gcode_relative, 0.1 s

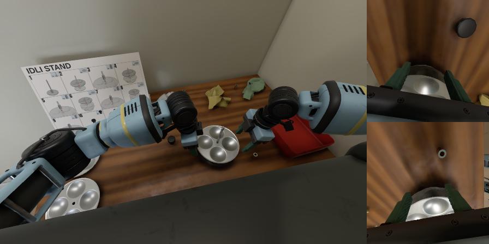R 380 -291 74, 3 21 -98, -99 12 0, 69. L 404 -102 73, -2 -20 -98, 99 -13 0, 70. Base. Camera 156 -14 563, 58 -12 -80, -20 -98 0

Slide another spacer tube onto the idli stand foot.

T1 G91 G1 X-1.9 Y-4.8 Z5.0 A0.0 B0.0 C1.0 S66.0
T2 G91 G1 X-1.0 Y5.3 Z6.0
